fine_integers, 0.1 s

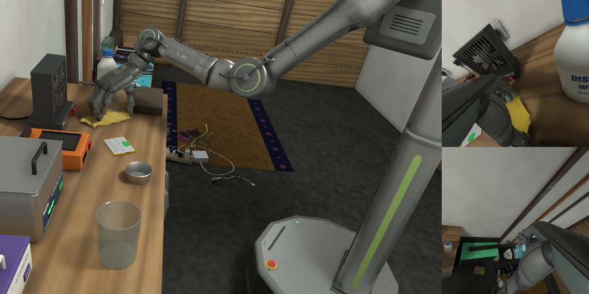R 672 -22 1725, 0 0 -100, 100 0 0, 114, tips 18 -13 147, 25 124 148, 5 125 149, -15 125 145, -33 123 122. L 734 466 820, -2 -2 -100, -49 -87 3, 85, tips 18 -3 148, 25 -108 149, 5 -105 149, -15 -109 145, -32 -108 129. Camera -11 1275 1365, 36 -79 -50, -85 -49 17
67211,-2246,172514,-22225,-22203,40,11420,1774,-1269,14697,2509,12411,14842,470,12466,14913,-1493,12511,14472,-3344,12297,12238,73421,46574,81952,30106,-7972,-246,8545,1780,-308,14826,2527,-10790,14933,523,-10476,14905,-1527,-10879,14501,-3240,-10848,12912

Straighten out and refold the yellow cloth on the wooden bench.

67312,-2192,172466,-22218,-22199,47,11420,1774,-1264,14699,2510,12407,14843,469,12464,14914,-1494,12507,14473,-3344,12294,12240,73444,46567,81581,29960,-7990,-286,8824,1789,-364,14824,2443,-10840,14932,508,-11048,15009,-1523,-10901,14500,-3275,-11045,12888
